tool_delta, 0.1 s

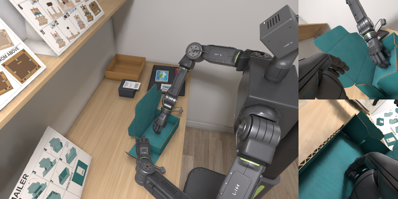R 85 949 739, -2 100 1, -58 0 -82, 49, tips 12 8 104, 18 68 105, 3 71 105, -10 71 102, -23 73 92. L -12 820 522, -8 86 51, 1 51 -86, 74, tips 13 4 104, 17 -82 105, 3 -83 105, -10 -84 102, -24 -83 88. Base. Camera 1763, 1 69 73, 100 -1 0

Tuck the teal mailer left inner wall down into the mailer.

R502495512500501500504t507497501i500499500m500500501r500500500l500500500 L475512505521505500501t500500500i500500500m500499500r500500500l500501501 B500500500
